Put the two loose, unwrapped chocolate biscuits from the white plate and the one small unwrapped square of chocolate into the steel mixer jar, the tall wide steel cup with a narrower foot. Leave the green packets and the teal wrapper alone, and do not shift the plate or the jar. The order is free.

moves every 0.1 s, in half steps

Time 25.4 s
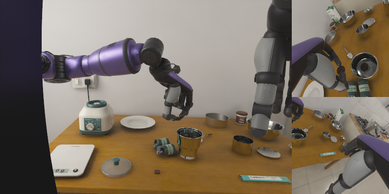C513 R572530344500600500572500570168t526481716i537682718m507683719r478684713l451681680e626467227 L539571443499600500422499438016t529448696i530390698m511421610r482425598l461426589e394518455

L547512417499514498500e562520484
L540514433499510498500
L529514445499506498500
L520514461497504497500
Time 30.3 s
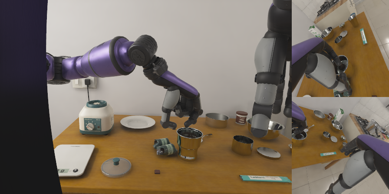C513 R572530344500600500571500570168t526481716i537682718m507683719r478684713l451681680e626467227 L536569416502600502407502464018t529450696i530387698m511424629r483429615l463432604e391520455

L430530442495532504500t500500499i500501500m499500500r500501500l501500500
L434546445495530504500t500497499i500505499m500500498r500500498l501500498e444514499
L441562453495526504500t500501501i500500501m500500502r500500502l500501502e449518495
L447572459497522503500t500498500i500503499m500499500r499500500l500500499e454526491
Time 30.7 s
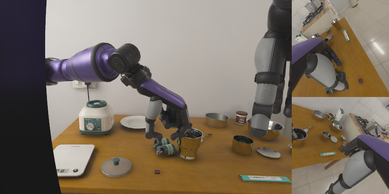C513 R572530344500600500571500570168t526481716i537682718m507683719r478684713l451681680e626467227 L520579403501600502401502490012t529446695i530390697m511424628r483429614l463432603e377522455

L459578468496516501500t500501501i500499501m500500502r500500502l500500502e464532487
L467582473496512501500r500500501e472534487
L477574483496508501500
L485560488
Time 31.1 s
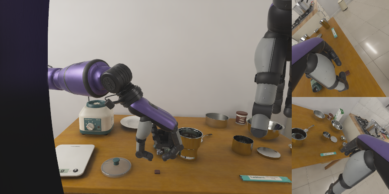C513 R572530344500600500571500570168t526481716i537682718m507683719r478684713l451681680e626467227 L513596397501600501400501500014t529447696i530389698m511424629r483430615l463432604e369528452

L491542493
L494528496
L497514499
hold
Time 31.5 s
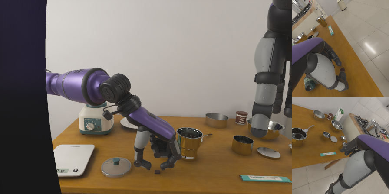C513 R572530344500600500572500570168t526481716i537682718m507683719r478684713l451681680e626467227 L512603397501600500400501500014t529447696i530389698m511424629r483430615l463432604e367532451

hold
hold
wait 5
L501500497
L504502499501500502500
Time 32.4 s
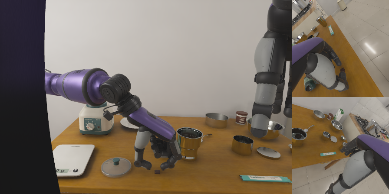C513 R572530344500600500572500570168t526481716i537682718m507683719r478684713l451681680e626467227 L512603397501600500400501500014t529447696i530389698m511424629r483430615l463432604e367532451

L506506498
L506506498
L503506497
L501506497
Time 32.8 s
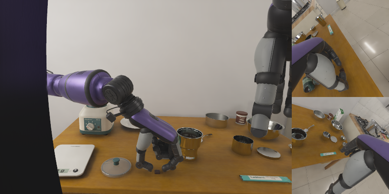C513 R572530344500600500571500570168t526481716i537682718m507683719r478684713l451681680e626467227 L514605396500600500400500500014t529447696i530389698m511424629r483430615l463432604e369533450

L501508497
L500508500
L497510499
L497510499
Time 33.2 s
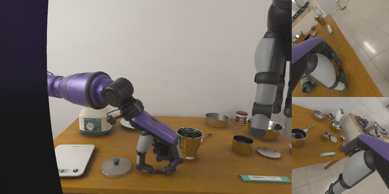C513 R572530344500600500571500570168t526481716i537682718m507683719r478684713l451681680e626467227 L514607396500600500400500500014t529447696i530389698m511424629r483430615l463432604e369534450

L499510498
L499510498
R499500498 L497498499
Li499498502
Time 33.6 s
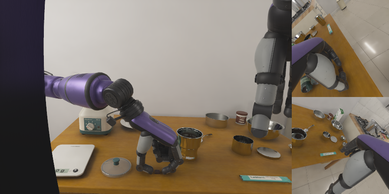C513 R572530344500600500572500570168t526481716i537682718m507683719r478684713l451681680e626467227 L514607396500600500400500500013t529447696i530390697m511424629r483430615l463432604e369534450

Li499498501
hold
hold
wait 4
Lt500494500i500504501
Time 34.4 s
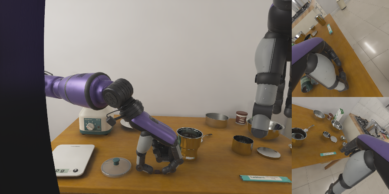C513 R572530344500600500572500570168t526481716i537682718m507683719r478684713l451681680e626467227 L514607396500600500400500500014t529447696i530389698m511424629r483430615l463432604e369534450

Li500504500
Li501505500
Lt500498500i501506500
hold
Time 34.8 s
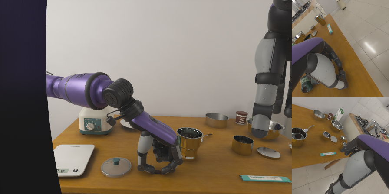C513 R572530344500600500572500570168t526481716i537682718m507683719r478684713l451681680e626467227 L514607397500600500400500500005t529441696i531394698m511424629r483430615l463432604e369534450

Lt500499500i500505500
Lt500498500i500505500
Lt500497500i500505500
Lt500496500i501505500
